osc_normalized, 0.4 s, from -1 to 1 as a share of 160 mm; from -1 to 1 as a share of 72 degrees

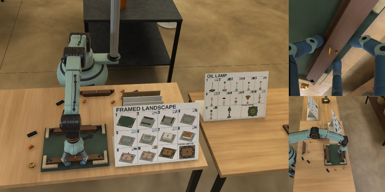R 661 -42 35, 3 -1 -100, 100 -1 3, 52, tips 0 -35 146, 28 17 146, -29 17 146. Base. Camera 1522 48 1221, -72 18 -67, 17 98 8

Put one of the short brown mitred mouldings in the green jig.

[0.000, 0.000, 0.023, 0.000, 0.000, 0.000, 0.26, 0.000, 0.000, 0.000, 0.000, 0.000, 0.000, 0.000, 0.000, 0.000, 0.000, 0.000, 0.000]
